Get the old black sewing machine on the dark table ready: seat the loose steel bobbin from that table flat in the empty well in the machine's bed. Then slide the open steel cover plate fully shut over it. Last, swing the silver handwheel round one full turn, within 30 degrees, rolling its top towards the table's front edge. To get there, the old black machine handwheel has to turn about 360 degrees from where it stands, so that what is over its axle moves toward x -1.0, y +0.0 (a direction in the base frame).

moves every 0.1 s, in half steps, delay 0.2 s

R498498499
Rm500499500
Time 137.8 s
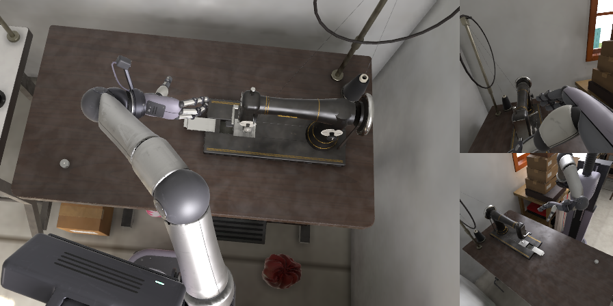C573 R485716353547555569584496446080t513490603i518589604m503590605r489590602e488668282

Ri498500500m500484499r500491501
Ri496500500m500463488r500464495
Ri496500500m501453468r502447473
Ri497500500m502465463r502457456
Rm501485473r502481464
Rm501496489r501496482
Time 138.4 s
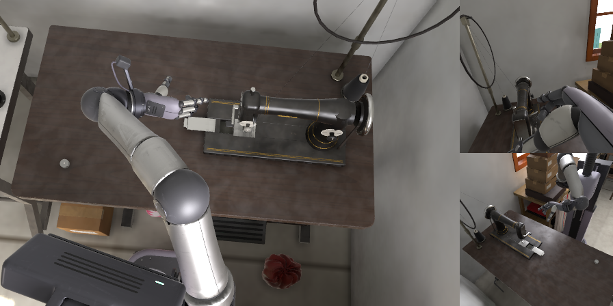C573 R484716353547555569584496446062t513490603i514589604m504540577r491536577e488668282

Rm500499495r500499494
Rt500501500m500500496r500500495
R490506502499490502500t500504501i500497501m500500497
R474514507498474504500t500511503i500489503m500500497r500500497
R460520514495460506500t500501501i500498501m500500499r500501500
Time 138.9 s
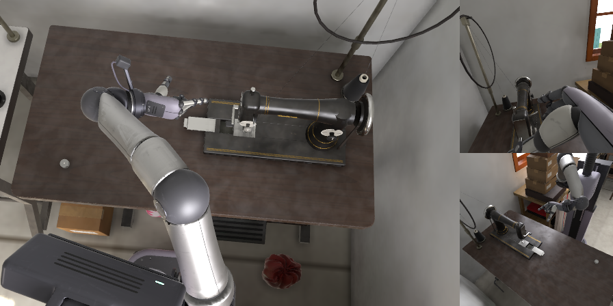C573 R484716353546555569585496447058t513491604i513588604m505537563r491533556e488668282

R452524516495452506500t499500500i499500500
R449526517494450508500t500498499i500503499m500500501
R448528519494450508500
R446528518494450508500t500502501i500497501r500500499
R447530516492448507500t500509502i500492502m500500498r500500498
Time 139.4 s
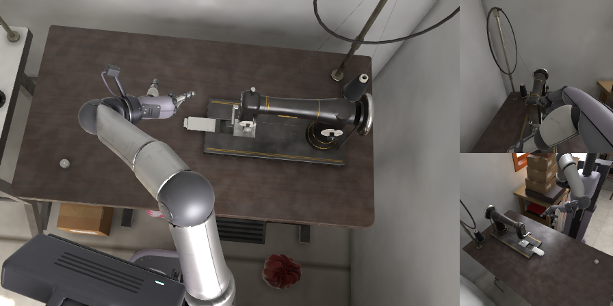C573 R473722357518560578598499478052t513494604i513583606m505537562r491534556e490667281

R447530516491448509500t500503501i500501500m501500500r500500499
R448530515491448509500t500511501i500493501m500500499r500500499
R446532514493448510500t500499499i500503499m500500501r500500501
R447534512492448507500t500504501i500496501
R446538509492450507500t500513500i500486501m500500498r500500498
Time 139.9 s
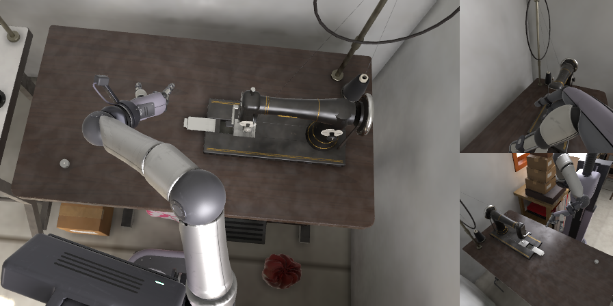C573 R462728361486564576599505514042t513502606i513578607m505537562r491534555e495667282

R446540509492450507500t500497499i500500499m500500501r500500501
R445542507491448509500t500503499i500497500m500500499r500500499
R446544505492448507500t500491498i500511498m500500501r500500501
R445546502492448507500t500497498i500504498m500500501
R445552499491448505500t500498499
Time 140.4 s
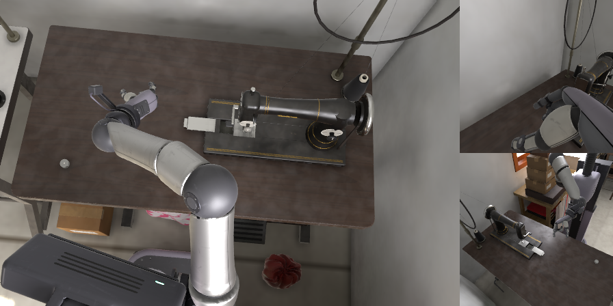C573 R450737362458567562588511547040t513504605i513576607m505536562r491534555e500670286

R444556497491448505500t500502500i500499499
R442560491494448504500t500507500i500495500
R440566486494448504500t501517499i501485500m500500498r500500499
R437570482495448502500t500502500i500496500m500501500r500500501
R434578476497448501500t500504500i500494500m500500499r500499500
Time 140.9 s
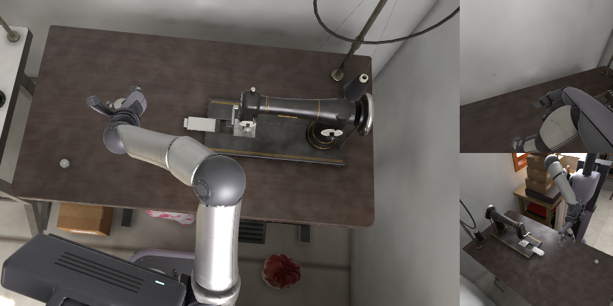C573 R439747361440568542568516572031t513510604i513571605m505536562r491534555e503676292

R430586470498448499500t499496500i499502500m500500501r500500501
R424594460501450498500
R420600454504450497500t500498500
R416604443508454497500
R415604438510460498500
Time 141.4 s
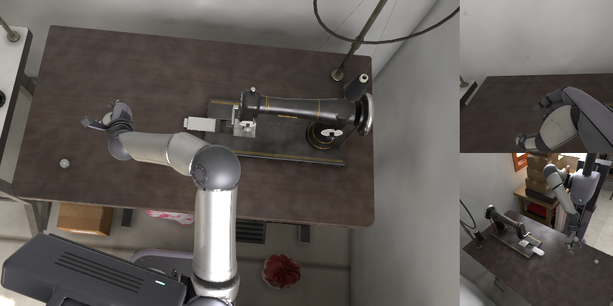C573 R425765354430569517538516591029t512510604i512568605m505537562r491534556e500687300

R416602432513464497500
R415600427515470496500
R418598422517474497500
R418598417520478496500e435600510
R435578432515482496500e453590506
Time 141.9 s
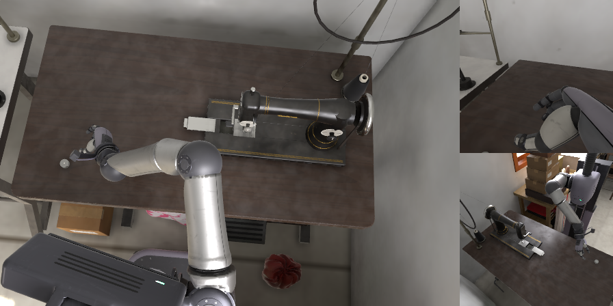C573 R408786341429570506515507599030t512510604i512569605m505537562r491534556e491706307

R459546456510490498500e472560502
Re487528500
hold
hold
R499500497
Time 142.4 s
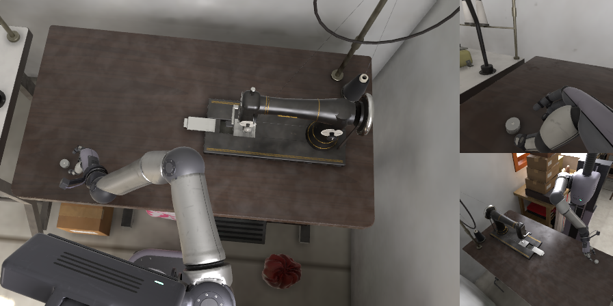C573 R400796332430571505508500600030t512510604i512569605m505537562r491534556e484717308

R496502500t500501500i500499500
R484514501t501506500i501495500m500500499r500500499e497530501
R470526501500498500500t500504500i500496500m500499500r500499500
R462534501t500504500i500496500m500500499r500500499e490564497
R461532503t500508499i500492499m500500498r500500498e491568496
R466528501t500502500i500497500m500501500r500501500e494564495
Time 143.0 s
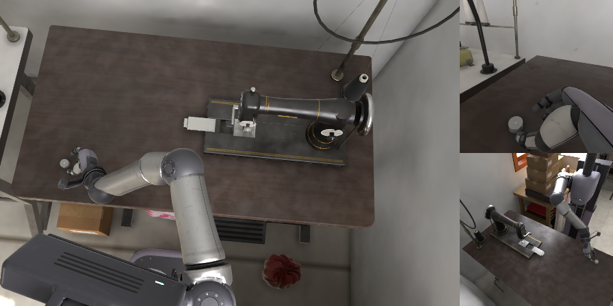C573 R397799332430571505507500600024t513514605i513565605m505536562r491534555e483723308

R475522501t500499500i500501500m500500501r500500501e492548494
R485514499
hold
hold
Rt500505500i500495500
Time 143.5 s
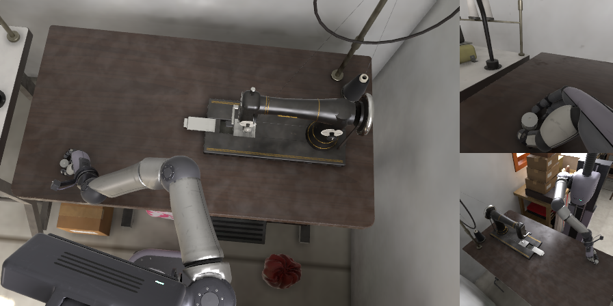C573 R391804333430571505507500600021t513516604i513563605m505536562r491534555e482732307

Rt500503500i500496500
Rt500506499i501494499m500500499r500500499
Rt500505499i501495499m500500497r500500497
Ri500496499
R500500500t500504500i500496500m500500497r500500498
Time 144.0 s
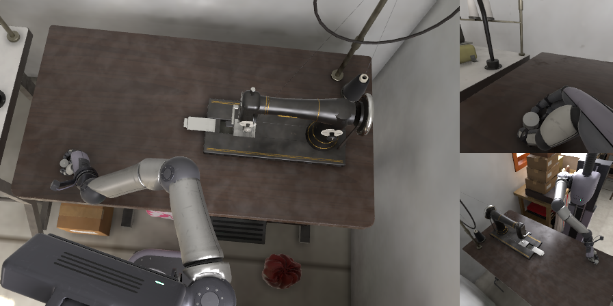C573 R391804333430571505507500600014t513520604i513558605m505536561r491534555e482732307

Rt500502500i500498500m500500497r500500498
Rt499503500i500498500
Rt499504499i500497499r500501498
Ri500496499
hold
R507484508498502504500t499504499m500501499
R519462520495506506500t499505499r500500499
R541444544489514513500t500505499i500496499
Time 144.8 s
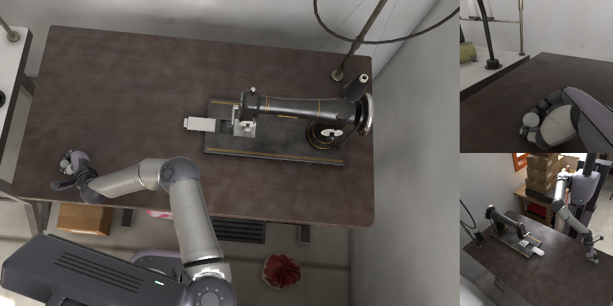C573 R391804333429571505507500600011t513522604i513556605m505537556r491535550e482732307

R564438569485522517500
R585440586481528520500
R594444593479532521500
R601448594477536520500
R603450593478540518500
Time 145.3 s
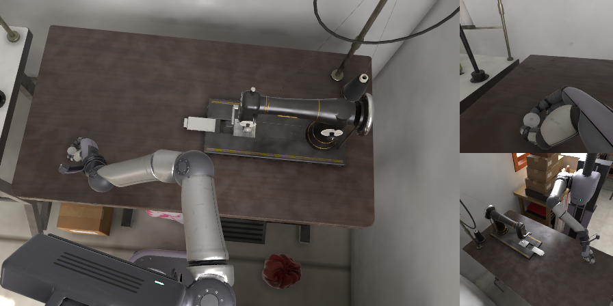C573 R404793346423563509521512597011t512523604i513556605m505537556r491535549e495724310

R604454587480542514500
R602458579480546513500e561472494
R598462568482548509500
R595468560483548507500
R591472551485550504500
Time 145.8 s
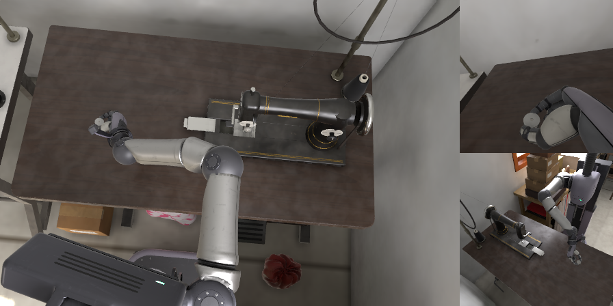C573 R422784363421557521543528586011t512523604i513556605m505537556r491535549e509718309

R585478544487550503500
R581482535488550501500
R579488530489550499500
R576492522489552499500
R574496517490552497500
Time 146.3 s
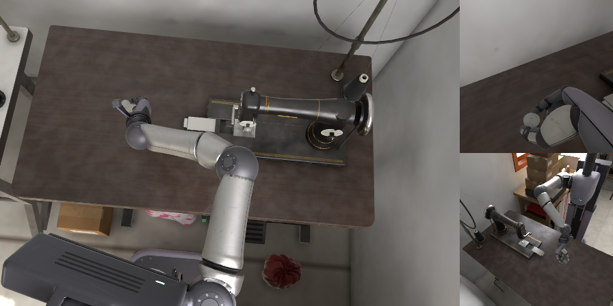C573 R441779373430558542568537563011t512523604i513556605m505537556r491535549e514714308

R571500510491552496500
R571502506490550493500
R567506500488550492500
R566508497489550490500
R564512492487550489500t501505499i501495499m500500499
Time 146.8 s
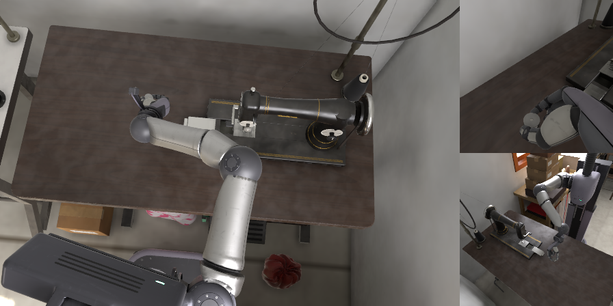C573 R458780377452564560587539529011t512523604i513556605m505537556r491535549e515713307

R563514489488550488500r500501499
R563516484487550487500
R563518482487548487500
R562518479485548486500
R561518476485548486500
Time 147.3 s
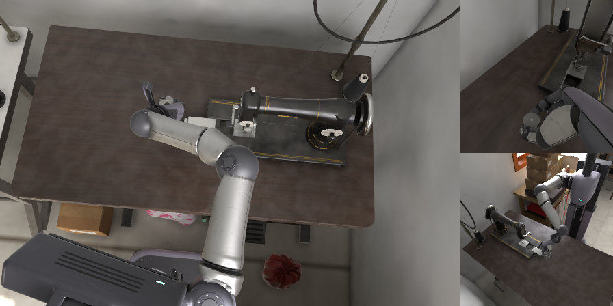C573 R472783375479572566594533494011t513523604i513556605m505537555r491536548e512714308

R560520474483548485500
R561522472482546487500
R549518477486538488500
R529510486490524493500
hold
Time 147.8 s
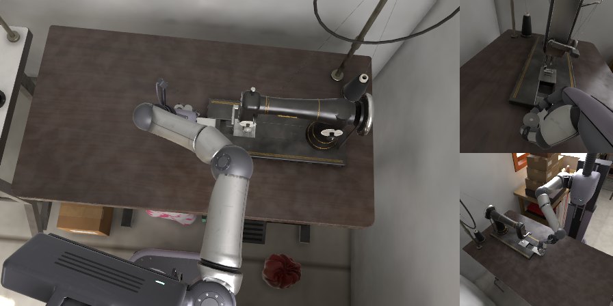C573 R485788370507580560590522461011t513523604i513556605m505537555r491536548e510717309

hold
R499498497
hold
hold
hold
R499496497
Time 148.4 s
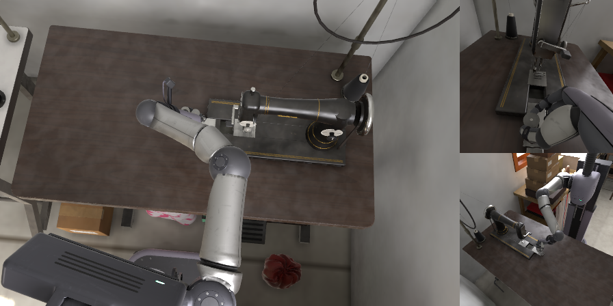C573 R487788369511581557588519456011t513523604i513556605m505537555r491536548e509718309

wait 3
R517506488494514495500
R535514479488528492500
R550520471484540488500
R558524468482544487500
R559524467480546486500
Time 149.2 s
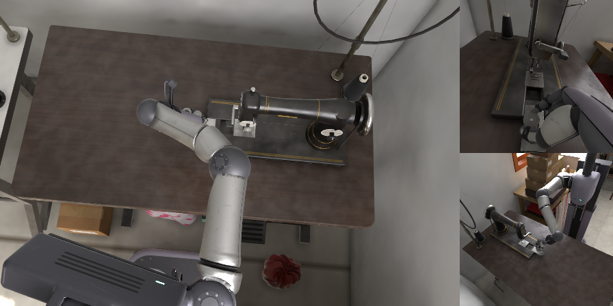C573 R491789367518583553584515448011t513523604i513556605m505537555r491536548e509720309

R556522467482544487500
R541516476487532491500
R523508485492518494500
R508502493
hold
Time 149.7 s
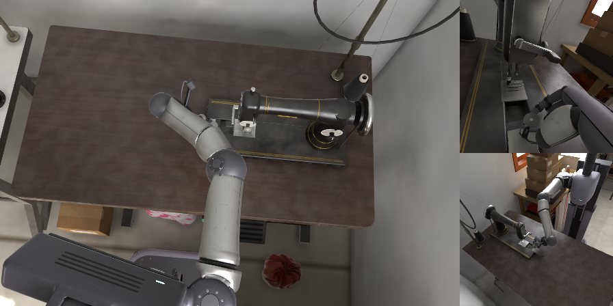C573 R502794361537586535567502426011t513523604i513556605m505537555r491536548e508726309

hold
hold
R515502505
R530506511
R542512514500502500500
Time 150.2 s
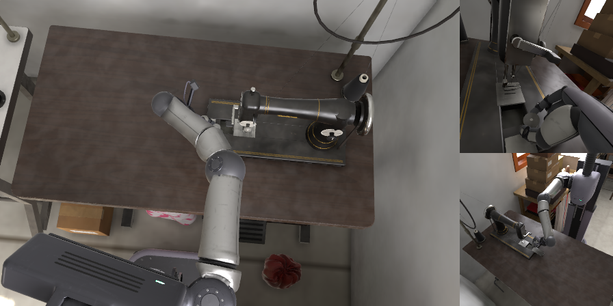C573 R503794361539586534565500424011t513523604i513556605m505537555r491536548e507726309

R542516514
R530520511
R517524506
R506524501
R502522501t501504499i500496499
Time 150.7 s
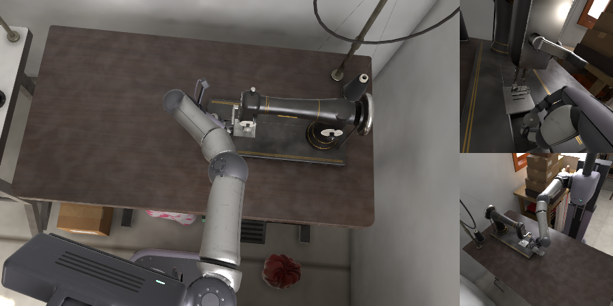C573 R511799363539586533565500424011t513523604i513556605m505537555r491536548e509729309

R498514499t500501500i500499500
Rt500499500i500501500
Rt500498500i500502500
Rt500498500i500502500
hold
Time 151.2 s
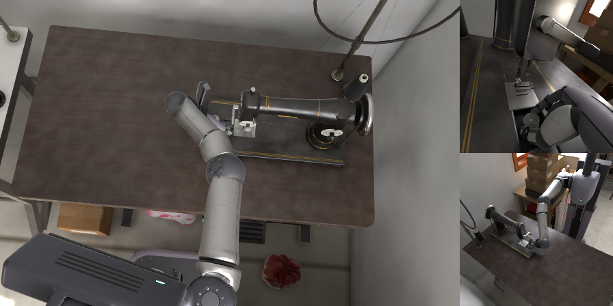C573 R511801364539586533565500424013t513521604i513556605m505537555r491536548e507731309

R499498497i500503500
R497490496
R493478496t499498500i499505500
R473462491
R454452489t500498500m500500502r500499501
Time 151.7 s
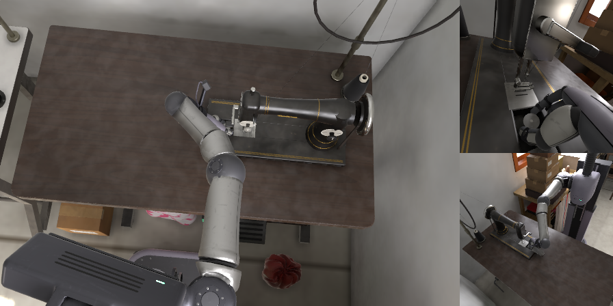C573 R510800363539586533565500424016t513520604i513560605m505537555r491536548e508730309

R456460490t500498500m500499504r500499504
R472476493i500500501m500500505r500499505
Ri500501501m500500505r500499504
Rt500499501r500499503
hold
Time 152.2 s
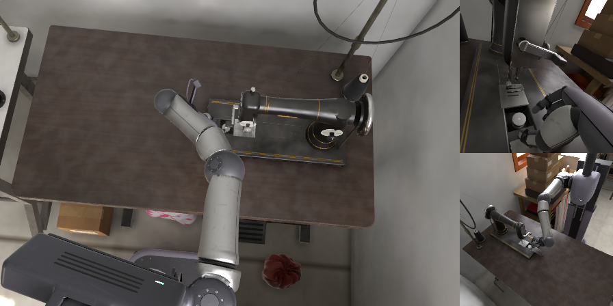C573 R504794362539586533565500424019t513518604i512562605m505537560r491534553e507726309

Rm500500501
R494496499502492496500r500500501
R484494501504478491500e502496501
R477492502507464486500t500499500
R472492502507458481500
R470492503508454479500
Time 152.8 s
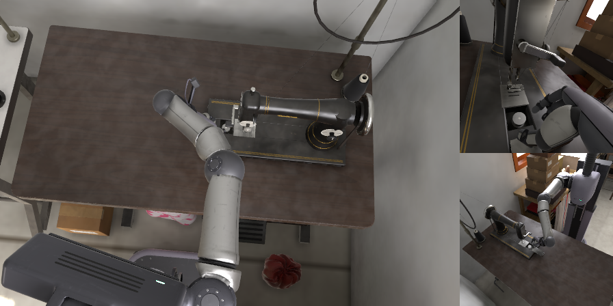C573 R502793363539584538572499430020t512517605i513562606m505537562r492534555e507726309

R469492505508454479500
R469492505508452479500
R470492503508452479500
R471492504508452479500
R471492504507454481500
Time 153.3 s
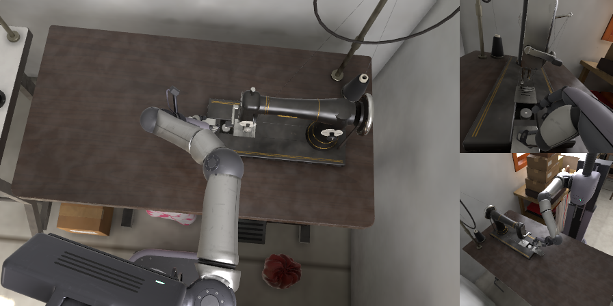C573 R497792364536577553588491454021t512516605i513562606m505537562r492534555e505722309

R471492504507454481500i500501500
R471492504507454481500
R469494505508452479500
R464496505508452479500
R458504504508452479500
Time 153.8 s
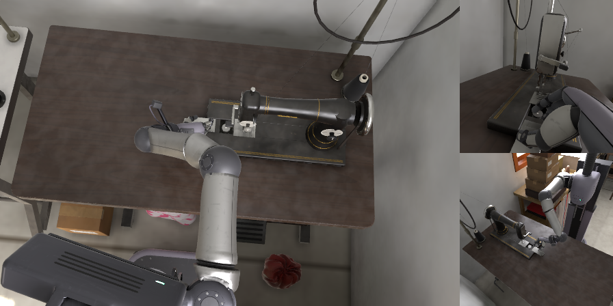C573 R491790366526569567597480483021t512516605i513563606m505537562r492534555e503718310

R449512504507454481500
R445524502506456483500
R448538501505462485500
R467544499506472487500
R492546498504484493500
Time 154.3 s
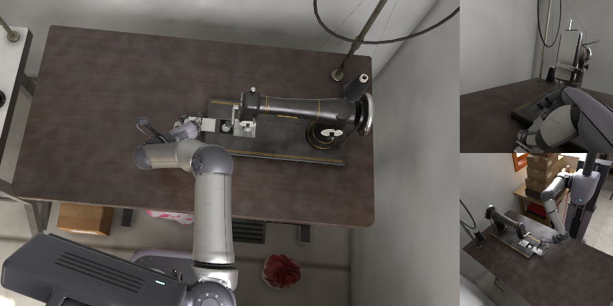C573 R481793367510563577593466516021t512516605i513563606m505537562r492534555e498719310

R520536496
R540522495
R554510495
R556502494
R559498493
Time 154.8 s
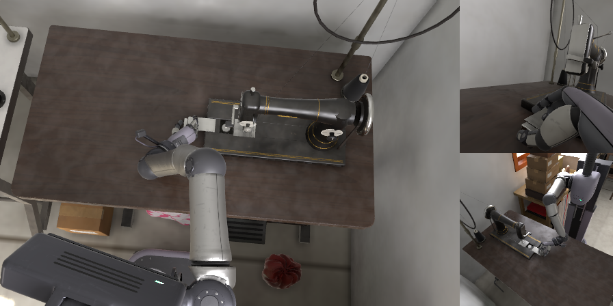C573 R484800367507561579590463522022t513515605i513563606m505537562r492534555e498723310

R556498494t499501499
R549498495500500500500
R540498495
R527498495
R517498497t499502500
